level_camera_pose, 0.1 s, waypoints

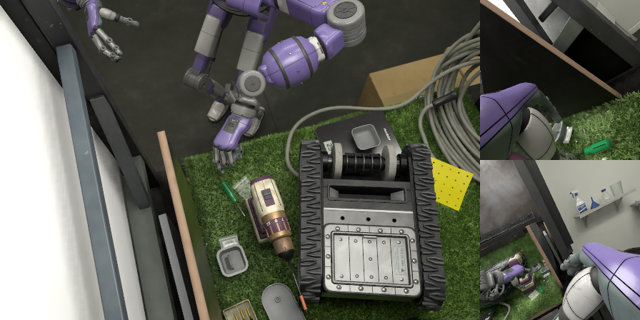R -361 996 807, 83 46 -31, -28 -13 -95, 96, tips 15 -12 123, 21 106 124, 4 106 125, -13 107 122. L -82 1125 484, 8 88 -47, 62 32 71, 33, tips 15 -13 124, 16 -80 125, 6 -44 75, -10 -40 66. Camera 1242, -5 92 40, 100 5 0
R410749452583546469472487405096t500500500i500500500m500500500r500500500 L480781371508588453562532571033t500500500i500500500m500500500r500500500

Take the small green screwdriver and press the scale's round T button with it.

L476789367519584450576520562033r500499500
